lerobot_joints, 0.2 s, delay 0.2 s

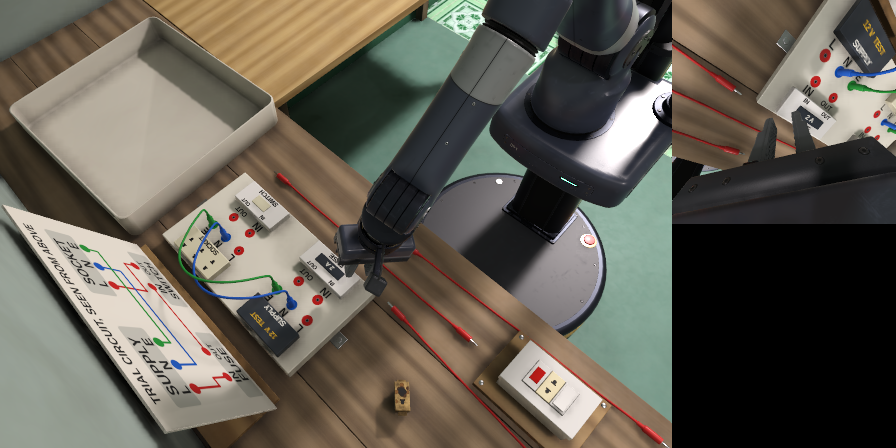R joints 3 47 85 -18 40 -43, 570 -66 84, 15 -20 -97, 78 -57 24, 23. Torso joints 526. Camera 827 196 853, -33 -39 -86, -70 71 -6
{"j1.pos": 2.6, "j2.pos": 47.5, "j3.pos": 84.9, "j4.pos": -17.6, "j5.pos": 39.7, "j6.pos": -43.1, "grip.pos": 21, "t1.pos": 526.5}

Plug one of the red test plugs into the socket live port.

{"j1.pos": -7.9, "j2.pos": 52.7, "j3.pos": 77.9, "j4.pos": -28.1, "j5.pos": 54.7, "j6.pos": -38.0, "grip.pos": 21, "t1.pos": 526.5}
